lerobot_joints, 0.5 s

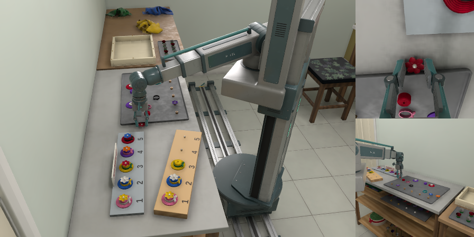R joints -47 79 74 74 0 -79 -76, 458 437 23, 0 0 -100, 84 54 0, 32. Torso joints 656. Base. Camera -261 1426 944, 38 -71 -59, -89 -46 0
{"j1.pos": -47.0, "j2.pos": 79.1, "j3.pos": 74.2, "j4.pos": 74.4, "j5.pos": -0.1, "j6.pos": -79.0, "j7.pos": -75.6, "grip.pos": 33, "t1.pos": 655.7, "forward.pos": 0.0, "left.pos": 0.0, "turn_left.pos": 0.0}

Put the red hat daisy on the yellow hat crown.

{"j1.pos": -51.1, "j2.pos": 85.7, "j3.pos": 65.7, "j4.pos": 65.9, "j5.pos": -0.2, "j6.pos": -85.6, "j7.pos": -56.5, "grip.pos": 0, "t1.pos": 655.7, "forward.pos": -0.1, "left.pos": 0.2, "turn_left.pos": 0.0}
